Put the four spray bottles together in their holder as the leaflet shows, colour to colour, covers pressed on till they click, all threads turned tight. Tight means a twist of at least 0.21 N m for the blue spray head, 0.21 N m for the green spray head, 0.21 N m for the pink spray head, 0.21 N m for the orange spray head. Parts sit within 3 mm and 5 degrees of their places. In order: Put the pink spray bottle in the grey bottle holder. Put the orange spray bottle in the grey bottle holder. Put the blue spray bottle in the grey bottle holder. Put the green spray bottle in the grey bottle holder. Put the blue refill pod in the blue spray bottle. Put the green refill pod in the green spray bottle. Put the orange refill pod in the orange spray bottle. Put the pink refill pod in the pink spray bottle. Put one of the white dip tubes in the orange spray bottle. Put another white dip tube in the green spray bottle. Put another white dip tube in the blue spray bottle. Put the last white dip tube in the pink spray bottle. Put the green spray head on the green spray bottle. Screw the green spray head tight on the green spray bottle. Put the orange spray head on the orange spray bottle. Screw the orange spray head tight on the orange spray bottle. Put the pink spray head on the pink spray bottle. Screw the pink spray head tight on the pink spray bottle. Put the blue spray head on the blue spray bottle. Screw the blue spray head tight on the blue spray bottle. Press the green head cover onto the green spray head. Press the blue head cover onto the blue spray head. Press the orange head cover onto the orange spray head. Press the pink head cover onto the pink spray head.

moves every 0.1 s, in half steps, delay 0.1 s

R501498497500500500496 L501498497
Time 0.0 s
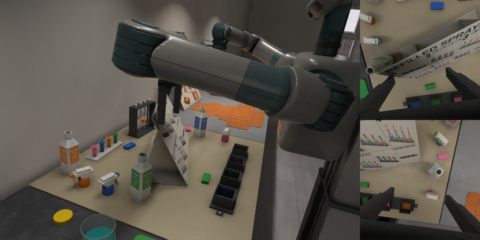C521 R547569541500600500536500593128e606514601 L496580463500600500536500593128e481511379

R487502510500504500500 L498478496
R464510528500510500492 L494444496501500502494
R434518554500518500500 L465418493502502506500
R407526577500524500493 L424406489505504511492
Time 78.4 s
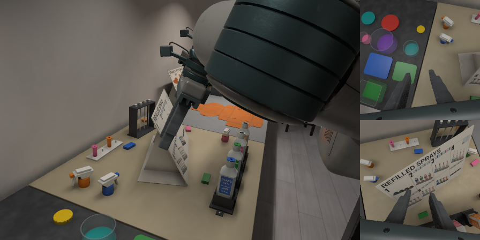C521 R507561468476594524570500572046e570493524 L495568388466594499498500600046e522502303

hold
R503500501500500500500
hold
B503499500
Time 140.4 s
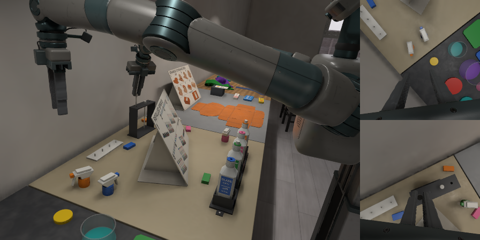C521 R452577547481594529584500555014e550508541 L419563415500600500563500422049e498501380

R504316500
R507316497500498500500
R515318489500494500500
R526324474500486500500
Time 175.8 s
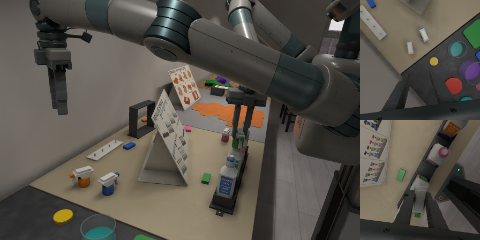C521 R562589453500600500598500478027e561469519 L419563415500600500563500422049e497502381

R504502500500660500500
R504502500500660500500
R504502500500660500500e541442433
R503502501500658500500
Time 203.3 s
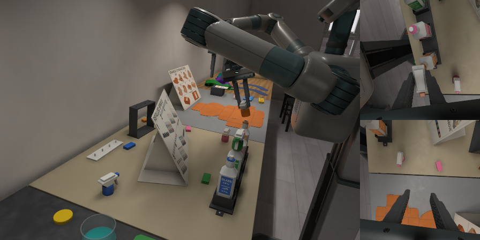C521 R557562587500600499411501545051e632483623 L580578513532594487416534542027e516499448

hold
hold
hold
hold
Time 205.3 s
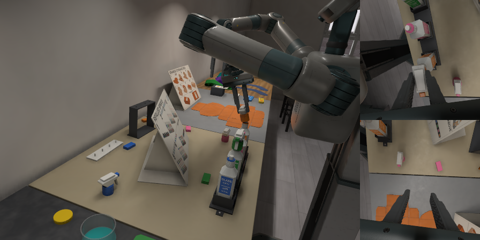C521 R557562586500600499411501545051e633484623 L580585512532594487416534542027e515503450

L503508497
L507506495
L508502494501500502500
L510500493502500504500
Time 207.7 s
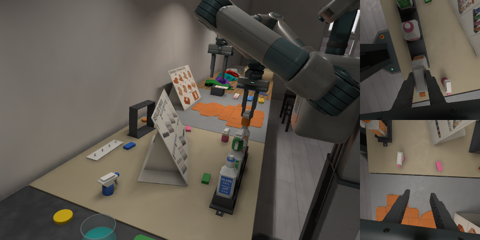C521 R557562586500600499411501545051e633484623 L584589511501600500410501544027e526486459

L501500497501528502500
L501500497501558502500
L501502497500596500500e483532501
L501502497500624500500
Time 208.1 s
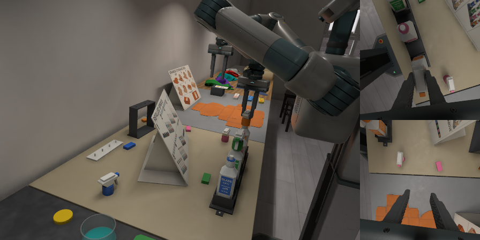C521 R557562586500600499411501545051e633484623 L584589511500600500423500564027e525488460

L501502497500642500500
L501502497502652499500e478548499
L501502497502654499500
L501502497502656499500
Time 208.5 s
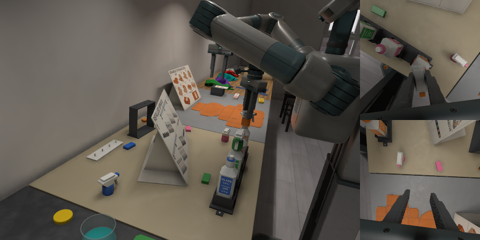C521 R557562586500600499411501545051e633484623 L584589511500600500488500599027e522494460

L501502497500656500500
L501502497500656500500e482546499
L501502497500656500500
L500502496500658500500
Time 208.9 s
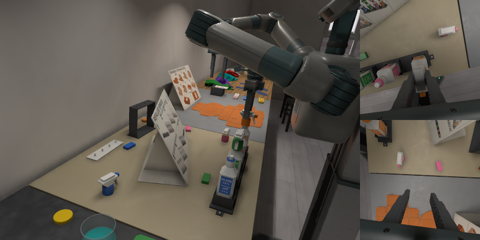C521 R557562586500600499411501545051e633484623 L584589511500600500564500577027e520501460

L500502496500658500500e484542498
L500502496500658500500
L500502496500656500500
L500502496500652500500e493538503
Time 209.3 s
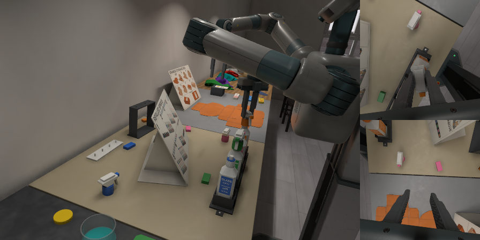C521 R557562586500600499411501545051e633484623 L584589511500600500600500504027e518507460

L501502497500636500500
L501502497500612500535
L500502496500574500500
L501500497500542500500
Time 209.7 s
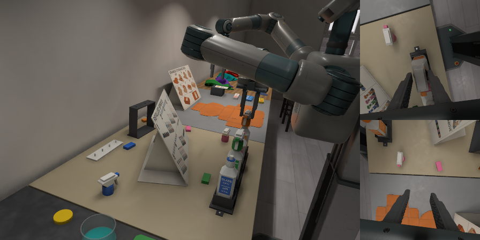C521 R557562586500600499411501545051e633484623 L584590511500600500583500444062e517511460

L501498497
L501498497500502500540
L501498497500472500540
L501498497500438500519e504486498
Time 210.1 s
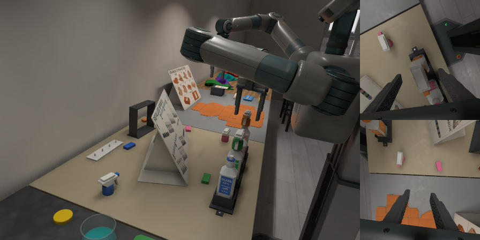C521 R557562586500600499411501545051e633484623 L584589511500600500580500440102e516512460

L501498497500400500500
L503498497500372500500e507468497
L503500497500354500500
L503498497500346500500
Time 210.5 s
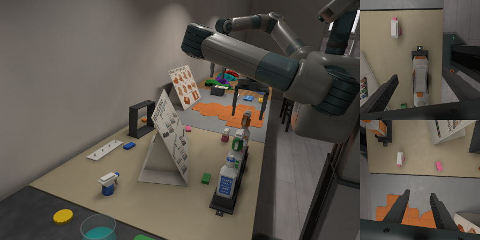C521 R557562586500600499411501545051e633484623 L584589511500600500600500495110e518508460

L501498497500342500500e509464496
L501498497500340500500
L501498497500340500500e512460497
L503500497500340500500
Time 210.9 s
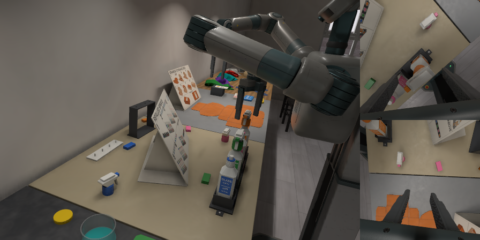C521 R557562586500600499411501545051e633484623 L584589511500600500571500571110e519502460

L501498497500340500500e514460496
L501498497500340500500
L501498497500340500500e515458496
L501498497500340500500
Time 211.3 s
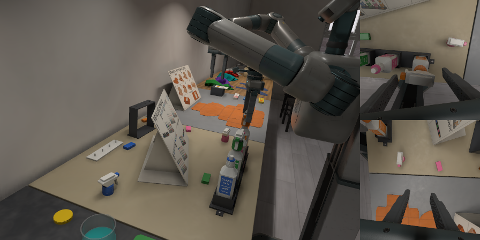C521 R557562586500600499411501545051e633484623 L584589511500600500494500600110e522495460

L501498497502340499500e521456498
L501498497502338499500
L501498497500336500500e524452501
L501498497500334500500
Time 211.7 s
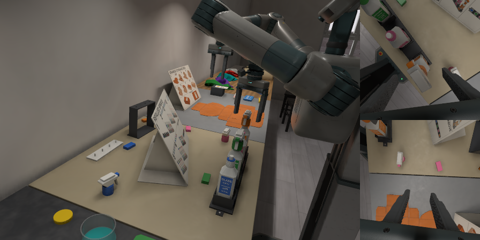C521 R557562586500600499411501545051e633484623 L584589511500600500421500561110e525488460

L501498497500332500500
L501498497500332500500e534446503
L501498497500332500500
L501500497501332502500
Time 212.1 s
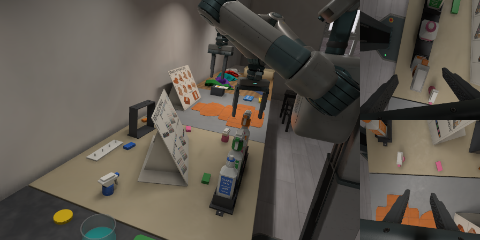C521 R557562586500600499411501545051e633484623 L584589511500600500403500477110e530480460

L503500497501332502500e546442506
L501498497501332502500
L501498497500332500500e558438508
L501498497500332500500
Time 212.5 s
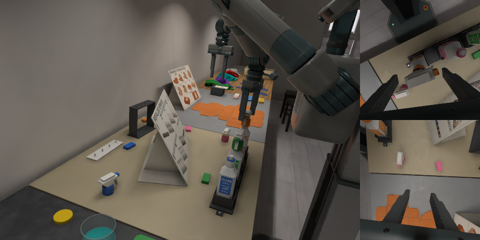C521 R557562586500600499411501545051e633484623 L584589511500600500457500410110e538470462

L501498497500332500500
L501498497500332500500
L501498497500344500475e591434520
L503498497500364500500e614426527
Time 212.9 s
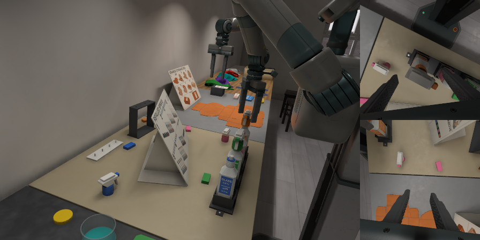C521 R557562586500600499411501545051e633484623 L584590511500600499542499409110e550460464

L501498497500398500460e619434529
L502498499501436502460
L500498500501468502460
L499498498501488502460
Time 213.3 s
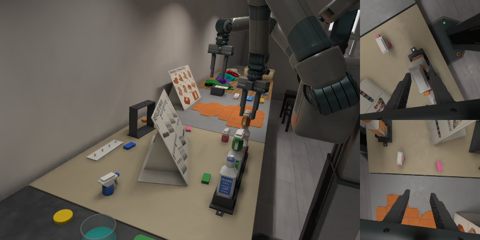C521 R557562586500600499411501545051e633484623 L584589511500600499577500437030e566451468

L498500496502496499470
hold
hold
hold
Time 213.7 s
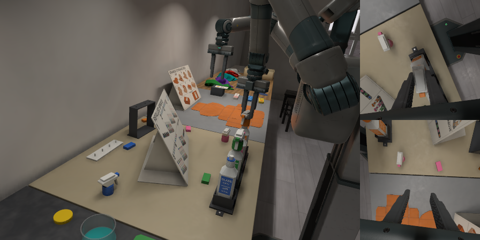C521 R556562586500600499411501545051e633484622 L584589511500600500579500438027e567450467

hold
hold
L501500497500530500500
L501500497500564500500
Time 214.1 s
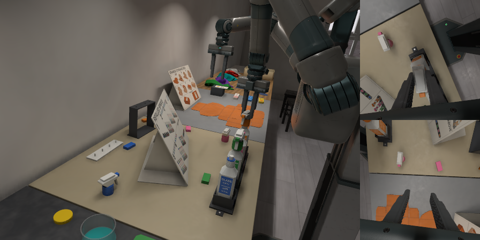C521 R557562586500600499411501545051e633484623 L584589511500600500577500436027e566451467

L501500497500606500500
L501500497500634500500
L501500497500654500500
L499500498500662500500
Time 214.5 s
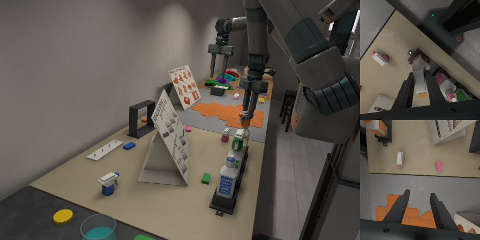C521 R557562586500600499411501545051e633484623 L584589511500600500526500403027e555456465

L499500498500666500500
L499500498500666500500
L501500497500666500500
L501500497500668500500
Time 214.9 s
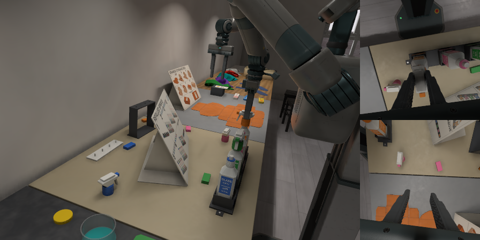C521 R557562586500600499411501545051e633484623 L584590511500600500442500419027e541467462

L501500497500668500500e434570489
L501500497500668500500
L501500497500668500500e449564492
L501500497500668500500
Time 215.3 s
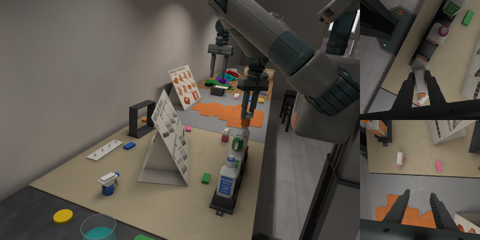C521 R557562586500600499411501545051e633484623 L584590511500600500400500494027e532478461

L500500496500668500500e458560494
L500500496500668500500
L500500496500668500500e468554496
L501500497500668500500
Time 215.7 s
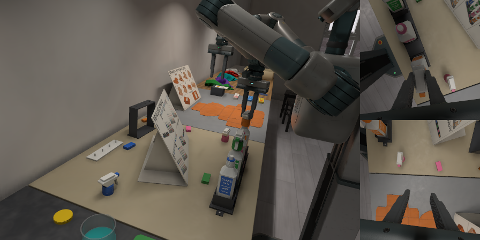C521 R557562586500600499411501545051e633484623 L584590511500600500432500573027e526487460

L501500497500666500500
L501500497501664502500e478548501
L501500497501662502500
L501500497501660502500
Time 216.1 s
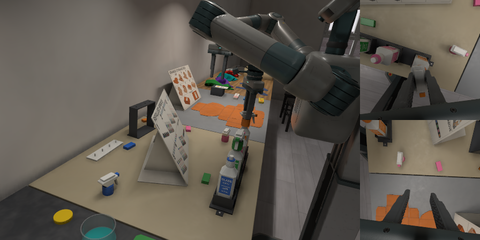C521 R557562586500600499411501545051e633484623 L584590511501600500512500599027e522494459

L501500497501660502500e484544503
L501500497501660502500
L501500497501660502500
L501500497501660502500e488538503
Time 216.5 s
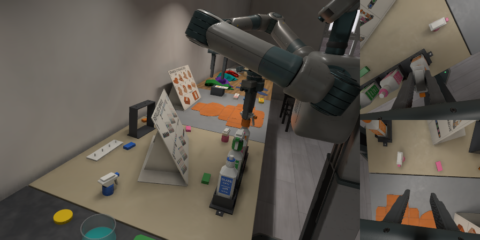C521 R557562586500600499411501545051e633484623 L584590511501600500582499557027e519501460

L501500497501660502500
L501500497501660502500
L501500497501650502500e490534502
L499500498500630500500
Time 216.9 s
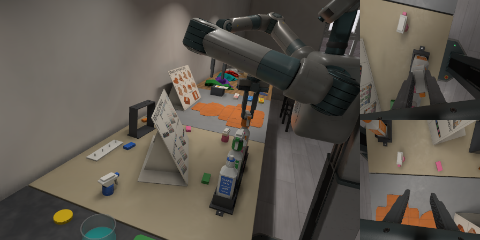C521 R557562586500600499411501545051e633484623 L584590511500600500597500477027e518507460

L499500498500598500500
L499500498500560500500
hold
hold
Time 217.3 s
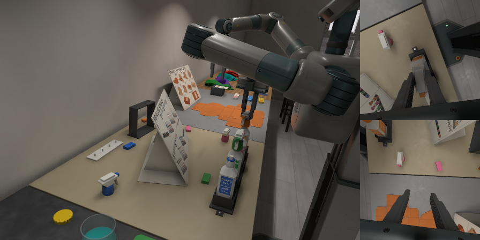C521 R557562586500600499411501545051e633484623 L584590511501600499579499439027e517510461

hold
hold
hold
L500500496501500502535
hold
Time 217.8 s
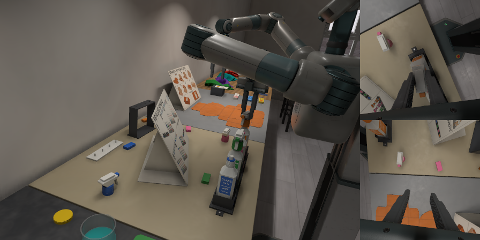C521 R557562586500600499411501545051e633484623 L584590511501600499578499438029e517510460

hold
L503498497
L503498497500484500540
L503498497500456500540e500490496
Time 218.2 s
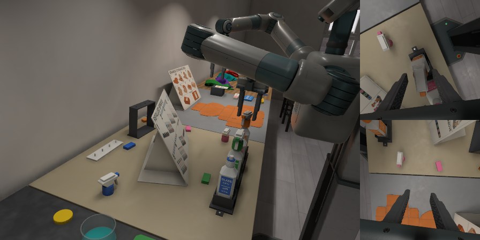C521 R557562586500600499411501545051e633484623 L584590511500600500578500438076e517509461

L501498497500420500519
L501498497500386500500
L502498499500362500500e507468495
L501498497500348500500
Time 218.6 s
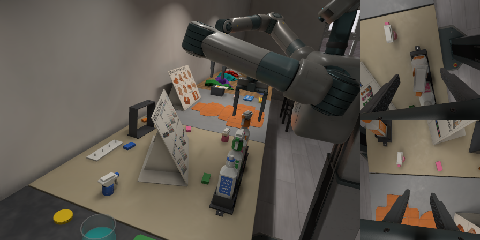C521 R557562586500600499411501545051e633484623 L584590511500600499597500475102e518506460

L502498499500342500500
L501498497500340500500e511462495
L503498497500340500500
L501498497501340502500
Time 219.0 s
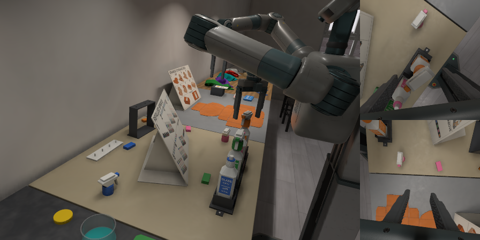C521 R557562586500600499411501545051e633484623 L584590511500600500584500555110e520500460

L503498497500340500500e514460498
L501498497500340500500
L501498497500340500500
L501498497500342500500e519458498
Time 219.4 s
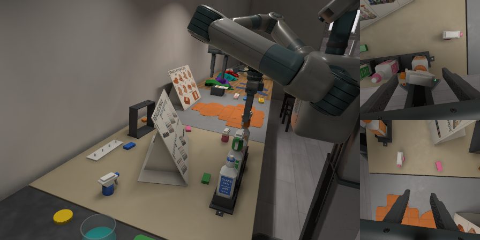C521 R557562586500600499411501545051e633484623 L584590511500600500514500599110e522494460

L501500497500340500500
L501498497501338502500
L501498497501336502500e526452500
L501498497501334502500
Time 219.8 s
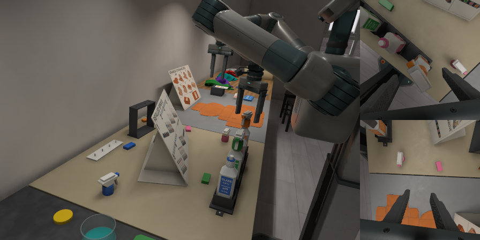C521 R557562586500600499411501545051e633484623 L584590511500600500435500576110e526487461

L501498497502334499500e533448501
L503498497502332499500
L501498497500332500500
L503498497500332500500e544444507
